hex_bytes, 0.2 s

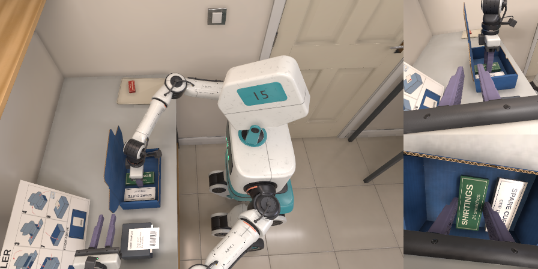R -255 1138 467, -9 100 -1, 6 0 -100, 54. L -311 961 242, -6 35 94, 100 -1 7, 30. Base. Camera 2005, 1 86 52, 100 -1 0

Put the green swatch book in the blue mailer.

80080080080080080075B800800800800800800C48800800800
